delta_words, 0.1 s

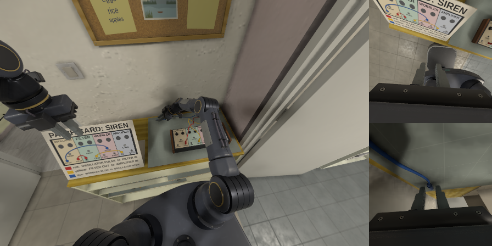R -194 716 628, -76 64 -3, 4 0 -100, 22. L -344 315 214, 0 100 0, 92 0 38, 22. Base. Camera 745, 0 78 63, 100 0 0

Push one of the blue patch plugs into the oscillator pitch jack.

R left 2 down 5 tipaway 0 L right 0 B500500500
